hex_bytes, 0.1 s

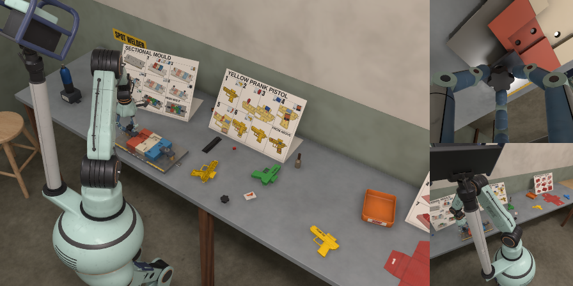R -399 1368 1565, 1 100 -2, -25 -2 -97, 36, tips 0 -27 146, 22 13 146, -23 13 146. Base. Camera 1444, 0 68 73, 100 0 0

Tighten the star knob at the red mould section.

8008008008018057BCC5B8007E18017EC7F28058167F6800800800800
